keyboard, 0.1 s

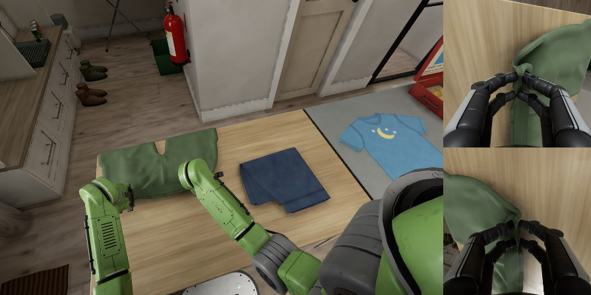R -88 770 384, -4 94 35, 24 35 -91, 0, tips 18 -8 144, 18 7 143, -18 7 144, -18 -9 144. L -362 769 314, -13 94 33, -22 -35 91, 0, tips 19 10 145, 18 -6 142, -18 -8 143, -18 8 144. Base. Camera 1647, 0 81 59, 100 0 0

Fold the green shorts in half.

R> d3 f1 s10 k1 L> d3 f1 s11 k1
